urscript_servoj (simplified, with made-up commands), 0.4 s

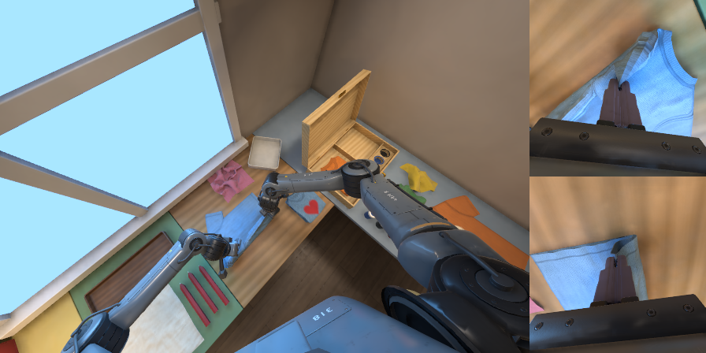R joints 49 26 -93 81 -61 -32 28, 379 -122 64, 0 0 -100, -94 -34 0, 3. L joints 30 33 -73 97 -67 -38 107, 281 97 87, -10 -16 -98, 46 87 -19, 3. Torso joints 622. Base. Head -25 67. Camera 213 -25 951, 36 -17 -92, -42 -91 0
right: servoj([0.8521, 0.4456, -1.6241, 1.4093, -1.0581, -0.5640, 0.4861])
right: rq_move(248)
left: servoj([0.5252, 0.5738, -1.2826, 1.6866, -1.1612, -0.6713, 1.8608])
left: rq_move(248)
set_torso([0.622])
set_base([0.000, 0.000, 0.0000])
set_head([-0.4290, 1.1621])

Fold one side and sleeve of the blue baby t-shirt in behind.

right: servoj([0.8228, 0.5016, -1.6359, 1.4875, -1.0358, -0.5975, 0.4962])
right: rq_move(255)
left: servoj([0.5229, 0.5662, -1.3045, 1.7192, -1.1697, -0.7279, 1.8721])
left: rq_move(247)
set_base([0.000, 0.000, -0.0001])
